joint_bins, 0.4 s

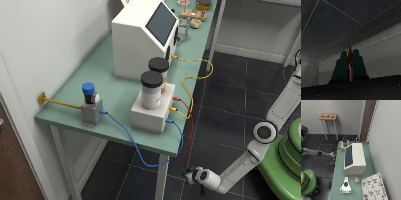R joints -41 36 94 19 -130 -52 123, 795 6 414, 20 -67 -72, 93 35 -7, 13. Torso joints 309. Base. Camera 1211 721 1644, -20 -72 -67, -97 23 4

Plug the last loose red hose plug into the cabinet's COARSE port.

52 140 180 212 163 143 84 0 128 128 128 128
